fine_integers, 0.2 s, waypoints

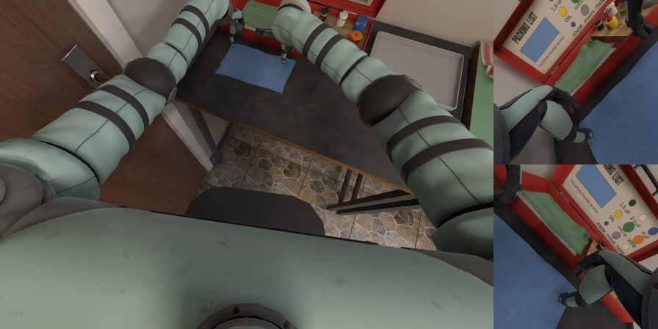R 663 -41 49, 0 0 -100, 96 -28 0, 41, tips 13 13 104, 17 66 105, 3 66 105. L 713 136 49, 1 0 -100, -96 28 -1, 40, tips 13 -13 105, 18 -65 105, 3 -66 105. Base. Head 8 66. Camera 111 9 547, 29 6 -96, 14 -99 -2
66343,-4064,4874,25147,18796,52,4074,1290,1255,10447,1740,6581,10544,334,6597,10483,71267,13594,4925,-18783,25128,-88,4019,1259,-1269,10458,1755,-6529,10502,344,-6568,10511,0,0,0,1397,11517

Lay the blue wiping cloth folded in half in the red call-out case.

66362,-4080,4862,25149,18797,52,4092,1307,1263,10449,1739,6561,10542,338,6604,10479,71434,13501,4903,-18784,25132,-89,4013,1268,-1257,10415,1748,-6585,10490,340,-6628,10478,-25,1,1,1404,11512
